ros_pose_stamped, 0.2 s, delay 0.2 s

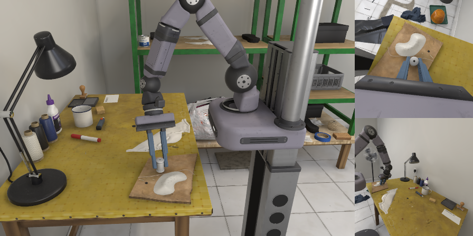R 338 112 38, -10 49 -87, 98 19 0, 27. Camera 317 886 563, -4 -91 -42, -100 5 0
pose: {position: {x: 0.3384, y: 0.1123, z: 0.0379}, orientation: {x: -0.614, y: -0.746, z: -0.163, w: 0.201}}
gripper: {position: 0.0266}

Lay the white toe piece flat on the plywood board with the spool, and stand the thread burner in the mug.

pose: {position: {x: 0.3391, y: 0.1120, z: 0.0360}, orientation: {x: -0.615, y: -0.745, z: -0.163, w: 0.200}}
gripper: {position: 0.0457}
